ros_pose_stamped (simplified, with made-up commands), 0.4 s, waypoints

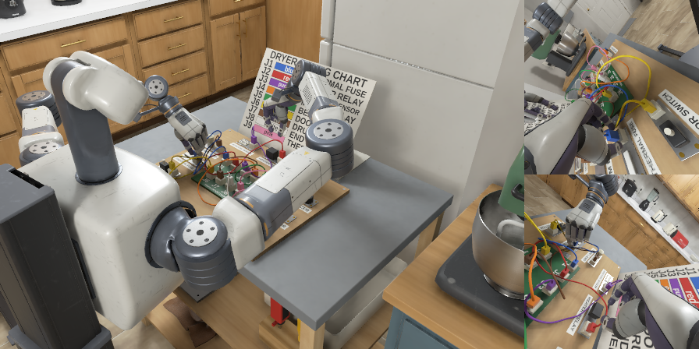R 656 29 123, 0 0 -100, 17 99 0, 10, tips 15 29 125, 15 65 125, 6 44 74, -10 40 66, -22 40 59. L 513 227 48, 22 -7 -97, 15 99 -3, 11, tips 15 -28 125, 15 -66 126, 7 -43 71, -10 -40 66, -22 -39 58. Base. Camera -329 -634 789, 66 48 -57, 58 -82 -2
right_pose: {position: {x: 0.6561, y: 0.0294, z: 0.1234}, orientation: {x: 0.084, y: 0.996, z: 0.000, w: 0.002}}
right_gripper: {position: 0.0102}
right_thumb: {thumb_x: 0.0153, thumb_y: 0.0289, thumb_z: 0.1247}
right_index: {index_x: 0.0151, index_y: 0.0646, index_z: 0.1253}
right_middle: {middle_x: 0.0062, middle_y: 0.0435, middle_z: 0.0740}
right_ring: {ring_x: -0.0097, ring_y: 0.0404, ring_z: 0.0655}
right_little: {little_x: -0.0216, little_y: 0.0396, little_z: 0.0594}
left_pose: {position: {x: 0.5127, y: 0.2272, z: 0.0483}, orientation: {x: 0.075, y: 0.990, z: -0.024, w: 0.115}}
left_gripper: {position: 0.0115}
left_thumb: {thumb_x: 0.0149, thumb_y: -0.0280, thumb_z: 0.1247}
left_index: {index_x: 0.0151, index_y: -0.0658, index_z: 0.1257}
left_middle: {middle_x: 0.0066, middle_y: -0.0432, middle_z: 0.0709}
left_ring: {ring_x: -0.0098, ring_y: -0.0399, ring_z: 0.0665}
left_little: {little_x: -0.0217, little_y: -0.0394, little_z: 0.0581}
base: {forward: 0.0000, left: 0.0000, turn_left: 0.000}

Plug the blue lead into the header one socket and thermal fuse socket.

right_pose: {position: {x: 0.6552, y: 0.0285, z: 0.1236}, orientation: {x: 0.084, y: 0.996, z: 0.000, w: 0.002}}
right_gripper: {position: 0.0129}
right_thumb: {thumb_x: 0.0154, thumb_y: 0.0234, thumb_z: 0.1247}
right_index: {index_x: 0.0150, index_y: 0.0705, index_z: 0.1253}
right_middle: {middle_x: 0.0065, middle_y: 0.0437, middle_z: 0.0745}
right_ring: {ring_x: -0.0098, ring_y: 0.0403, ring_z: 0.0652}
right_little: {little_x: -0.0212, little_y: 0.0395, little_z: 0.0588}
left_pose: {position: {x: 0.5129, y: 0.2272, z: 0.0486}, orientation: {x: 0.075, y: 0.990, z: -0.024, w: 0.115}}
left_gripper: {position: 0.0141}
left_thumb: {thumb_x: 0.0149, thumb_y: -0.0221, thumb_z: 0.1243}
left_index: {index_x: 0.0151, index_y: -0.0711, index_z: 0.1257}
left_middle: {middle_x: 0.0060, middle_y: -0.0436, middle_z: 0.0751}
left_ring: {ring_x: -0.0098, ring_y: -0.0399, ring_z: 0.0681}
left_little: {little_x: -0.0209, little_y: -0.0394, little_z: 0.0595}
base: {forward: 0.0000, left: -0.0001, turn_left: 0.000}
